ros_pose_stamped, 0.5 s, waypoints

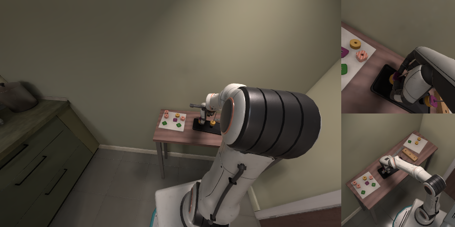R 546 -212 64, -4 3 -100, 90 -44 -5, 14, tips 24 43 154, 24 92 156, 9 64 89, -15 61 80, -31 59 73. Base. Camera 22 138 683, 71 -15 -68, -21 -98 0
pose: {position: {x: 0.5459, y: -0.2119, z: 0.0636}, orientation: {x: -0.847, y: -0.531, z: 0.011, w: 0.023}}
gripper: {position: 0.0136}
thumb: {thumb_x: 0.0243, thumb_y: 0.0429, thumb_z: 0.1536}
index: {index_x: 0.0245, index_y: 0.0916, index_z: 0.1560}
middle: {middle_x: 0.0092, middle_y: 0.0640, middle_z: 0.0893}
ring: {ring_x: -0.0147, ring_y: 0.0609, ring_z: 0.0799}
little: {little_x: -0.0310, little_y: 0.0590, little_z: 0.0726}
base: {forward: 0.0000, left: 0.0000, turn_left: 0.000}

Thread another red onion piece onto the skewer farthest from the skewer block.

pose: {position: {x: 0.5453, y: -0.2117, z: 0.0631}, orientation: {x: -0.847, y: -0.530, z: 0.012, w: 0.023}}
gripper: {position: 0.0144}
thumb: {thumb_x: 0.0242, thumb_y: 0.0416, thumb_z: 0.1537}
index: {index_x: 0.0245, index_y: 0.0925, index_z: 0.1558}
middle: {middle_x: 0.0093, middle_y: 0.0640, middle_z: 0.0893}
ring: {ring_x: -0.0150, ring_y: 0.0614, ring_z: 0.0795}
little: {little_x: -0.0303, little_y: 0.0589, little_z: 0.0727}
